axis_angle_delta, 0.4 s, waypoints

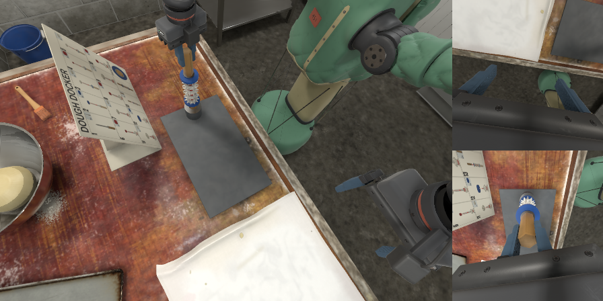R 738 73 300, 0 0 -100, -96 -28 0, 25. L 604 606 379, 0 0 -100, 0 -100 0, 110. Camera 858 502 737, -22 -29 -93, -90 43 8

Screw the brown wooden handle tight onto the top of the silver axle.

right position: 0.1 -0.1 -0.1; rotation: -0.01 0.13 -0.99 1.0; gripper: 3.7
left position: 0.1 -0.1 0.0
